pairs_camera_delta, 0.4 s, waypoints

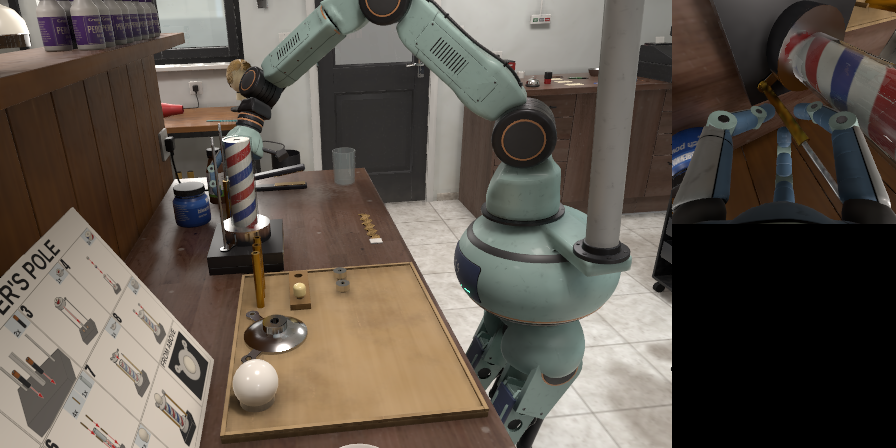R -236 -68 1148, -26 96 -12, -44 -23 -87, 26, tips 0 -21 146, 18 11 147, -18 11 146. Base. Camera 494, -3 -92 -39

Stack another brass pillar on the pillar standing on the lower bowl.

position x=-1 y=-137 z=-52 rotation rx=+2.4 ry=+5.8 rz=-1.0 thumb thumb_x=+0 thumb_y=+0 thumb_z=+0 index index_x=+0 index_y=+0 index_z=+0 middle middle_x=+0 middle_y=+0 middle_z=+0 | base forward=+0 left=+0 turn_left=+0.0
